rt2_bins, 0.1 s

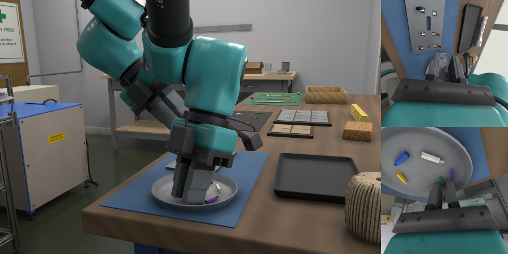R 606 -61 22, -32 7 -95, -19 -98 -1, 14. L 716 55 108, 36 -58 -73, 11 -75 65, 22. Camera 249 -349 224, 77 60 -22, 62 -79 -2

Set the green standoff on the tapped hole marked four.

0 128 128 128 128 128 129 255 128 128 128 128 128 128 195
